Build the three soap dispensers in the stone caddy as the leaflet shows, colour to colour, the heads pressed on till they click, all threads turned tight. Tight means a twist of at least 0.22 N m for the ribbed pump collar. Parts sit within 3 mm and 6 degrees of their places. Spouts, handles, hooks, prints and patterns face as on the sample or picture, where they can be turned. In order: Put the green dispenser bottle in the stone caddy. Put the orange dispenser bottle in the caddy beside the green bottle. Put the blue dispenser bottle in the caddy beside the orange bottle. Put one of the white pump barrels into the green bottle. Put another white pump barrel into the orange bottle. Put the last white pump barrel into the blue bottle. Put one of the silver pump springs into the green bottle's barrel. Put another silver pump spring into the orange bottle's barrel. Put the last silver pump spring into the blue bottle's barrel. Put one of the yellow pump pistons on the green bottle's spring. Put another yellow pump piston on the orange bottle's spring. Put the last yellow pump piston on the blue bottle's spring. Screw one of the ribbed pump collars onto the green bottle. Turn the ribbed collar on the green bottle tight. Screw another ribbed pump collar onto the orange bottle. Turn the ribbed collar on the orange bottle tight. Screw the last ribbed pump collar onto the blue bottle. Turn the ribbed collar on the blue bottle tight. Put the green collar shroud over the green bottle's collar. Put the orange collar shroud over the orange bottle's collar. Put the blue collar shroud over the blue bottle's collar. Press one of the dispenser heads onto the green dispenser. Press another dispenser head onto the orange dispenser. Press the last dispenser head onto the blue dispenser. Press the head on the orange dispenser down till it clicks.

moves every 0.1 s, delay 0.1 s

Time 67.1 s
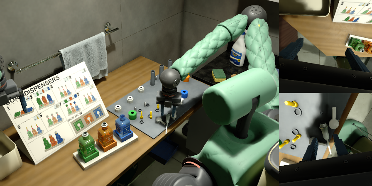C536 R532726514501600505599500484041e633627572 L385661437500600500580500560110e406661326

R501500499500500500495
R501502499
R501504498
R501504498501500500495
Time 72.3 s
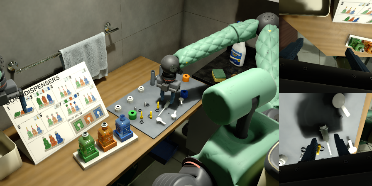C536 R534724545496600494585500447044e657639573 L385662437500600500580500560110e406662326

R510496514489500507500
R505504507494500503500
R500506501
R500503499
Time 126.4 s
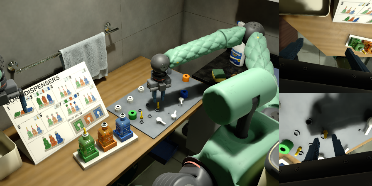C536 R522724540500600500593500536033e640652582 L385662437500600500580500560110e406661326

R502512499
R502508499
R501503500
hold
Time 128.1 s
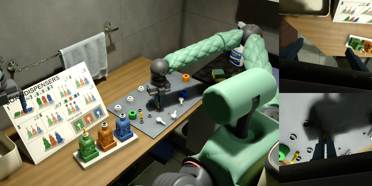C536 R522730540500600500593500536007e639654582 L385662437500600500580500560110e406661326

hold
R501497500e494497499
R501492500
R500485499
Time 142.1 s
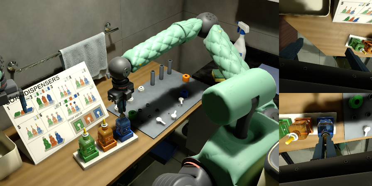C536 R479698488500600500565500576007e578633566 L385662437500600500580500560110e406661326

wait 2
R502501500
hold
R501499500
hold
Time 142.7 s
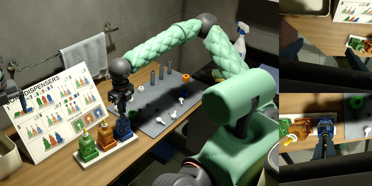C536 R479699488500600500565500576007e578634567 L385662437500600500580500561110e406661326

hold
hold
R501499500
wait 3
R502499500500500500540
R502499499500500500540
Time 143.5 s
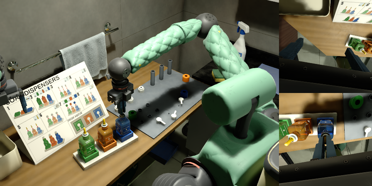C536 R479699488500600500565500576007e578634566 L385662437500600500580500560110e406661326

R501499499500500500540
R501499500500500501526
hold
R502498500500500500500
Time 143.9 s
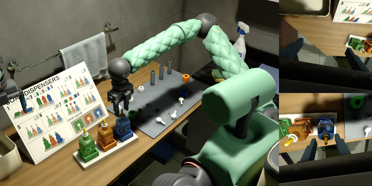C536 R479699489500600500565500576050e578634567 L385662437500600500580500560110e406661326

hold
R502494499
R502488501
R500480511501498500500
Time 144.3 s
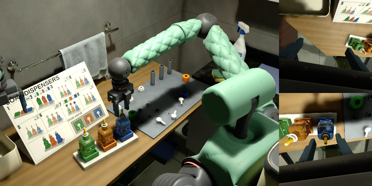C536 R479698488500600500565500576052e578633566 L385662437500600500580500560110e406661326

R497475524501496500500
R493484541500493500500e511509509
R491500553499490500500e512519514
R491513558500490500500e510526515
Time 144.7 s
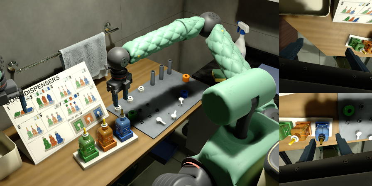C536 R476691501500600500558500581052e584635570 L385661437500600500580500560110e406661326

R490520558500490500500e508529515
R491526553500490500500e505529513
R492532548501491501500e503529512
R494540539501493501500e498531510
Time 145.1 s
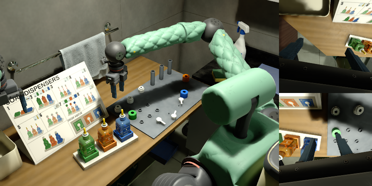C536 R472701525500600499546500589052e589647576 L385662438500600500580500561110e406661326

R495544530501495500500e497531509
R498543518501497500500e495528507
R500535507e493522504
R501523501e494515502
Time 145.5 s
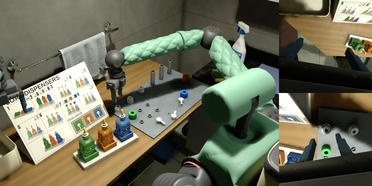C536 R470719536500600500539500592052e589657579 L385662438500600500580500560110e406661326

R501514500e494511501
R501506500e494507500
hold
hold
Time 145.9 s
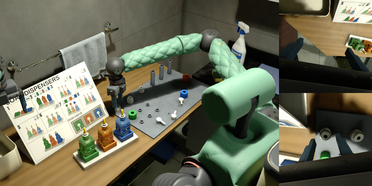C536 R470726537500600500540499592052e589659580 L385662437500600500580500560110e406661326

hold
R502504499499499501500
R502510499
R502513500
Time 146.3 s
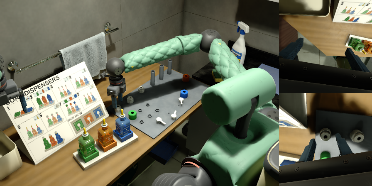C536 R470727537500600500539501592052e589661580 L385662437500600500580500560110e406661326

R501512499
R501510499
R501508499
hold
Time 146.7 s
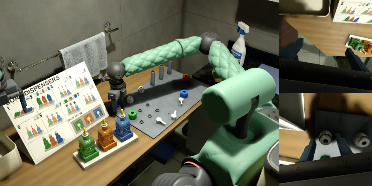C536 R470732537500600500539501592052e588664581 L385662437500600500580500561110e406661326

hold
hold
R502499500500500500494
hold
R501499500
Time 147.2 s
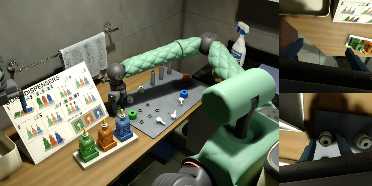C536 R470733537500600500539501592052e589664581 L385662437500600500580500560110e406661326

R501498500500500500494
hold
R501499500500500500494
R501499500
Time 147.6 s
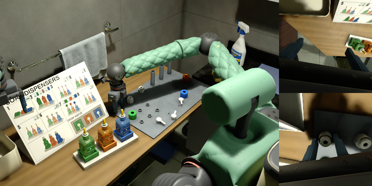C536 R470733537500600499539501592034e588664581 L385662437500600500580500560110e406661326

R501499500500500500494
hold
hold
R501495499
R501489499
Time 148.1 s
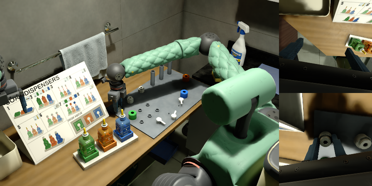C536 R470733537500600499539501592033e588664580 L385662437500600500580500560110e406661326

R500479494e493491496
R497469486500499500500e488485493
R492463474500498500500e481482490
R488462462500496500500
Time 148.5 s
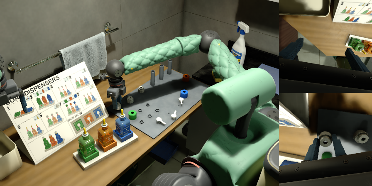C536 R469723533500600500538500593033e585657578 L385661437500600500580500561110e406661326

R485467454500495500500
R484471450500496500500
R483473448500496500500e462485479
R483472448500495501500e462484477
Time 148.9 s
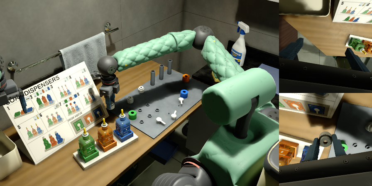C536 R461710513500600500532500595033e572649570 L385662437500600500580500561110e406661326

R484472448500495501500e461486475
R484472448500495500500e461487473
R483473447500495500500e461487471
R483473448500495500500e462488470
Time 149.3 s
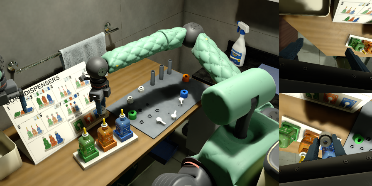C536 R454699490500600500525500597033e557641559 L385662437500600500580500560110e406661326

R484473449500496501500e464488469
R485476451500496501500e466490469
R487480455500496500500e467493469
R489487463499496500500e472497474
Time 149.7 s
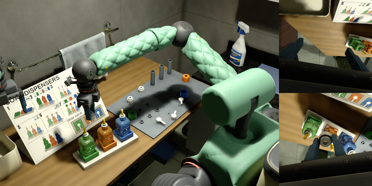C536 R446689469500600501519499598033e544635546 L385662437500600500580500560110e406661326

R492496474e479502482
R497503487e486506490
R501505497
R502502500
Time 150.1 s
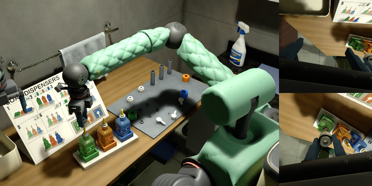C536 R443688460500600500516500599033e539635542 L385662437500600500580500560110e406661326

hold
R501499499
hold
hold
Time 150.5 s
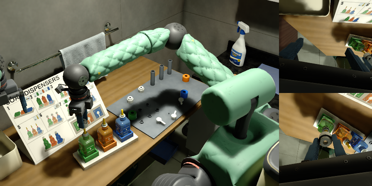C536 R443689459500600500516500599033e539635542 L385662437500600500580500561110e406661326

R502501500501499503500
R502505500502499506500
R502510500
R502514500
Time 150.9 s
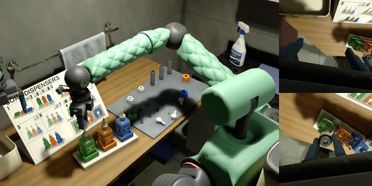C536 R443691460495600502515499599033e540635543 L385662437500600500580500561110e406661326

R501515500
R501513500
R502512500
R503511500
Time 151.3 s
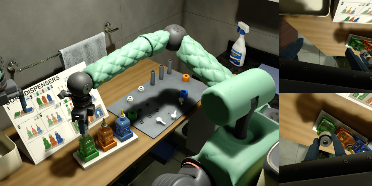C536 R443697460495600501515499599033e539639544 L385662437500600500580500561110e406661326

R502509500
R501507500
R501503499
hold
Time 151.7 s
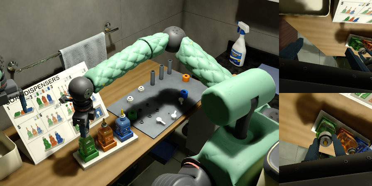C536 R443702460495600501515499599033e538640545 L385662437500600500580500560110e406661326

hold
hold
hold
R502501500
R502502500500503501500
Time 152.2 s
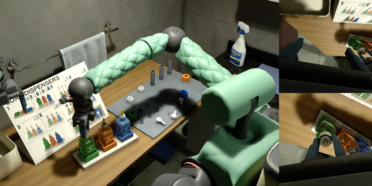C536 R443702460495600501515499599033e538640545 L385662437500600500580500560110e406661326

R501502500500515501500e496497495
R501500500500529500500
R502500499500541500500
R502500499500549500500e497480484
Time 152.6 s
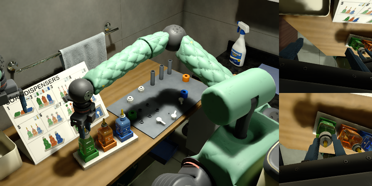C536 R443703459495600503551500586033e539636543 L385662437500600500580500560110e406661326

R501500499500552500500
R501500499500554500500
R501500499500554500500e495481481
R501500499500553500500
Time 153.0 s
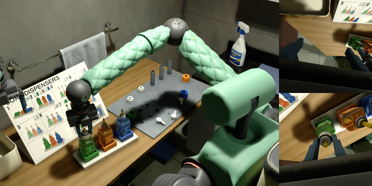C536 R443703459500600505599500514033e540625536 L385662437500600500580500560110e406661326

R501500499500553500500
R501500499500554500500e497481479
R501500499500552500500
R502500499500552500500
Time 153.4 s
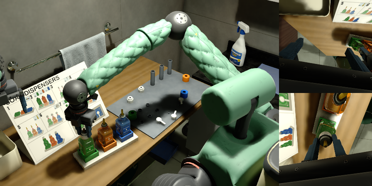C536 R442703459503600505585500447033e541615528 L385662437500600500580500560110e406661326

R502500499500553500500e497482479
R501500500500554500500
R501500499500553500500e498482476
R501500500500553500500
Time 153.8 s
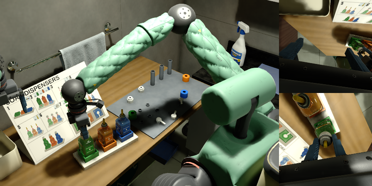C536 R442703459505600501522500402034e543604519 L385662437500600500580500561110e406661326

R501500500500553500500e500482474
R501500500500554500500
R501500500500553500500
R501500500500554500500e501482468
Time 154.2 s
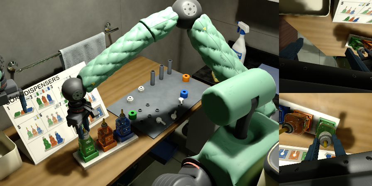C536 R442703459505600497445500416034e546594508 L385662437500600500580500560110e406661326

R501500500500553500500
R501500501500552501500
R502500501500546501500e498492480
R502500500500536500500e496500495
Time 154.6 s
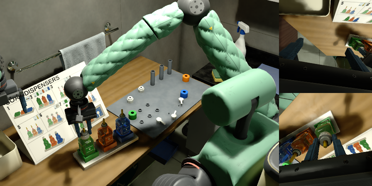C536 R442703459501600495403500476033e549586495 L385661437500600500580500560110e406661326

R501499501500521500500e494505502
hold
R502499500500501500500
R502499499
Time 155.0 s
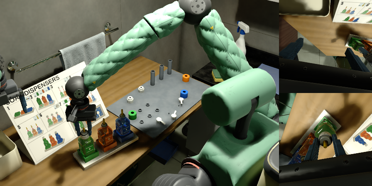C536 R442703460500600494400500495033e549586495 L385662438500600500580500560110e406661326

R502499499500499500513
R501499499500499500500
hold
hold
